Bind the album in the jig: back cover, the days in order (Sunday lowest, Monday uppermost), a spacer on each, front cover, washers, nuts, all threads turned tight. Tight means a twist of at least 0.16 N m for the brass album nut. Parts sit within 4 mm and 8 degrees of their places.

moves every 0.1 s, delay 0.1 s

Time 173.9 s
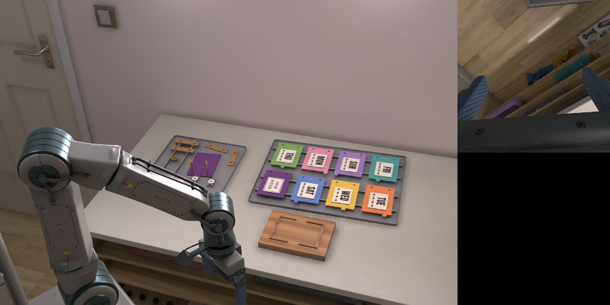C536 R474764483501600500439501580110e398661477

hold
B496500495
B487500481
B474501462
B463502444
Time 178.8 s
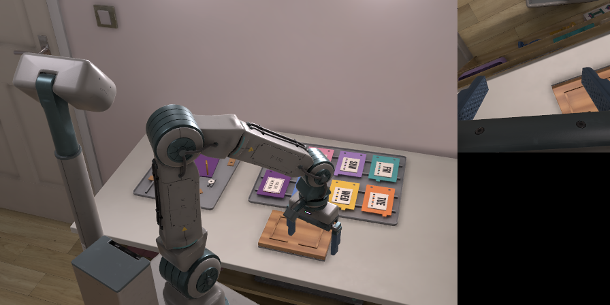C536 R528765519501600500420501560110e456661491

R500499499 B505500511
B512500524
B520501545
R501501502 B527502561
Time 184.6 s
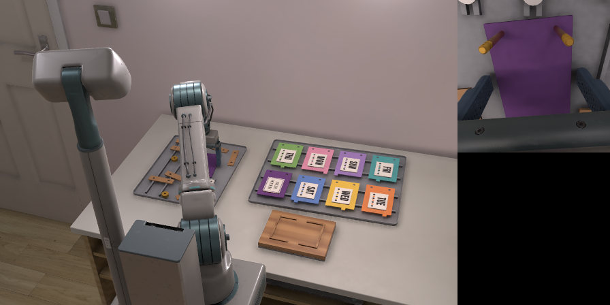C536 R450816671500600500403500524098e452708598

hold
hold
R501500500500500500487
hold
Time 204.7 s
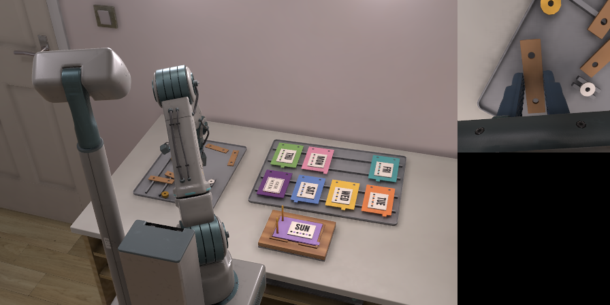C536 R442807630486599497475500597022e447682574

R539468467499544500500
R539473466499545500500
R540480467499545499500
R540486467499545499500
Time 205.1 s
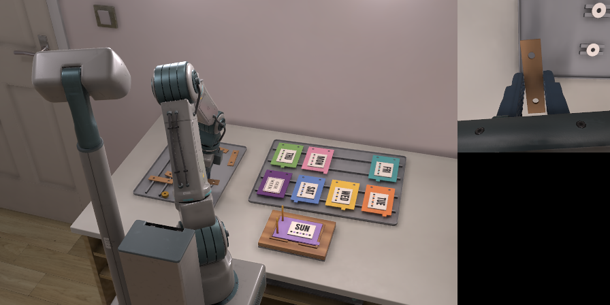C536 R457794619486599505532500595022e451671558

R540494467499545500500
R540500466500545500500
R541502466500545499500
R540502466499545499500
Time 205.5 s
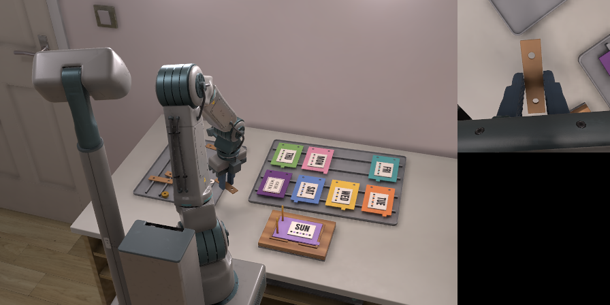C536 R474790607491599512582500558022e455666546

R540503467499544500500
R539504468499542500500
R534505472499537500500
R527506478500530499500
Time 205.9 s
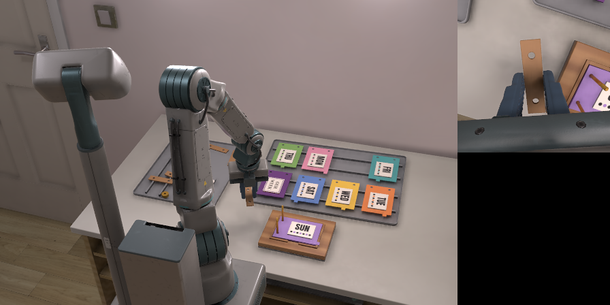C536 R491791594499599515600501500022e458664541

R519506485500521499500
R512504490500514499500
R506502494499507500500
R502501498
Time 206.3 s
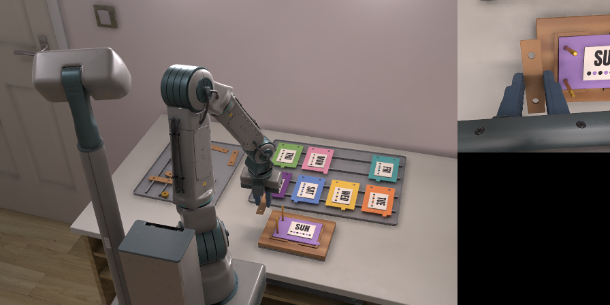C536 R501793588505599514595500468022e459665542

hold
hold
hold
R507501497501500500500
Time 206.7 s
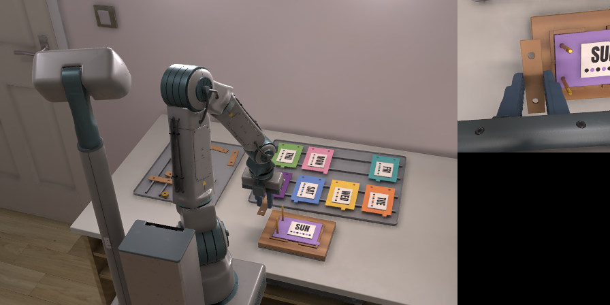C536 R501793587505599513594500466022e459665543

R514502493
R520502490
R521501490501500500500
R519501492
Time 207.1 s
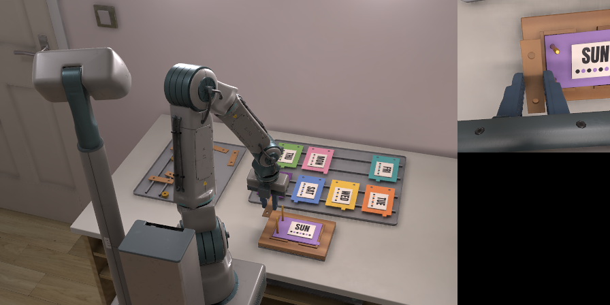C536 R506794585505599514594500466022e461665544

R514502494501500500500
R507503497
R503505499
R500506500
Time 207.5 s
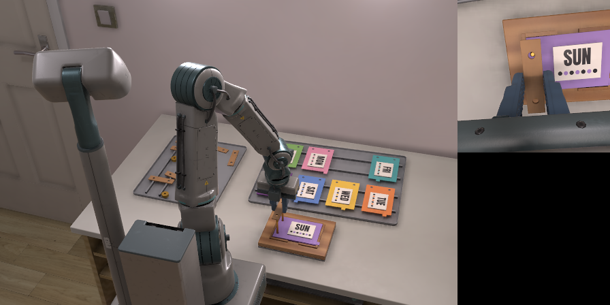C536 R512795583505599515594501466022e464666546

R500507501
R500513500
R500520500
R500526500
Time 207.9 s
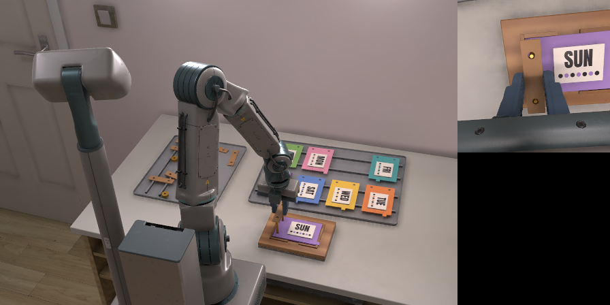C536 R512798583505599515594501466022e466667549

R500527500
R500523500
R501516501
R500508501
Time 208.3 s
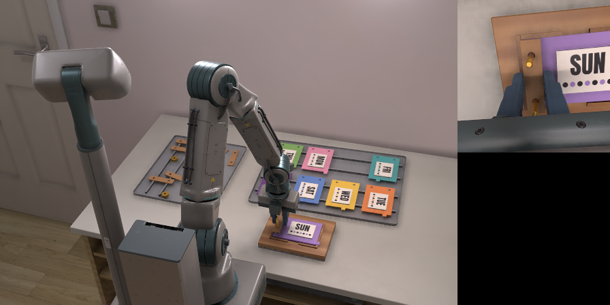C536 R512808583505599515594501466022e473671558

hold
hold
hold
R501500501501500500510
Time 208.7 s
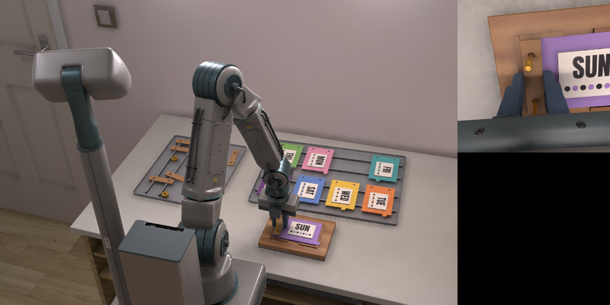C536 R512810583505599515594501466022e475672559

R501500501501500500507
hold
hold
R499494499
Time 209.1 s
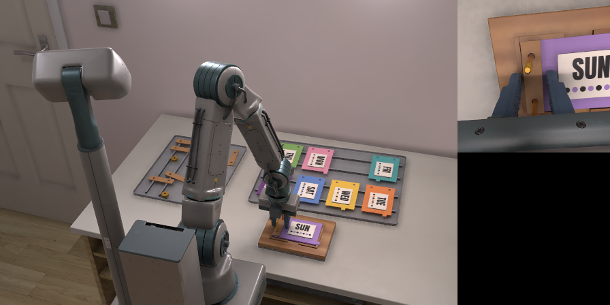C536 R512811583504599516594501466029e476672559

R500484499
R500471500
R500459501
R505458508498500501500
